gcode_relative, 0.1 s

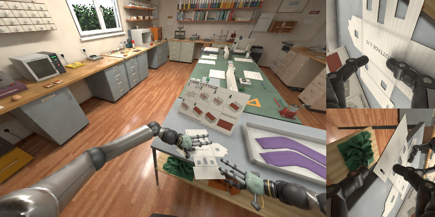R 364 -291 875, 36 74 -57, 24 52 82, 39, tips 0 -29 145, 23 103 129, 0 28 146, -23 103 129. L 509 -156 887, 15 -75 -64, -12 63 -77, 28, tips 0 18 141, 23 -101 130, 0 -28 146, -23 -101 130. Base. Camera 136 7 1499, 76 8 -64, 10 -100 0

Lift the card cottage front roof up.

T1 G91 G1 X2.5 Y4.7 Z1.2 A0.0 B0.0 C0.0 S40.0
T2 G91 G1 X0.0 Y0.0 Z0.0 A0.0 B0.0 C0.0 S44.5
T2 M100 (thumb) 0.0 2.4 0.5
